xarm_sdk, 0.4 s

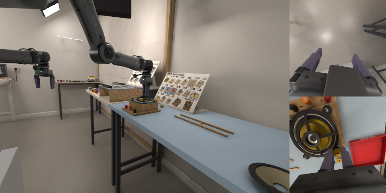R 441 -547 900, 1 0 -100, 85 53 0, 24. L 428 180 926, 0 0 -100, 0 -100 0, 94. Camera -510 -545 1055, 98 0 -18, 1 -100 4
right.set_servo_cartesian([441.4, -547.4, 900.5, 179.8, 0.2, 122.1])
right.set_gripper_position(221)
left.set_servo_cartesian([428.3, 179.7, 925.7, -180.0, 0.0, 0.0])
left.set_gripper_position(850)

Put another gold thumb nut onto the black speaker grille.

right.set_servo_cartesian([441.6, -548.5, 899.4, 180.0, -0.3, 73.4])
right.set_gripper_position(1)
left.set_servo_cartesian([428.0, 179.5, 925.6, -180.0, 0.0, 0.0])
